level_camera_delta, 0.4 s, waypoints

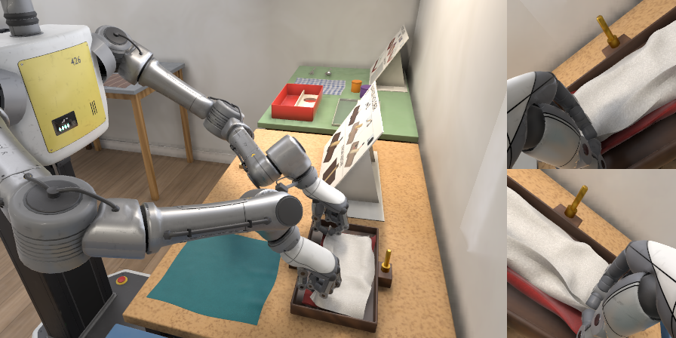R 114 604 526, 2 100 0, 96 -2 -29, 0, tips 18 43 122, 20 58 123, 7 49 68, -11 46 61. L 171 603 710, 2 100 -1, -96 2 29, 0, tips 19 -44 122, 20 -59 123, 7 -48 69, -11 -46 61. Base. Camera 627, -1 50 87, 100 3 0

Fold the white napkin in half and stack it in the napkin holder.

R500500500500500500512t498488500i498512501m500499508r500498510 L500500500500500500511t498512500i498489501m500502510r500502510 B500500500
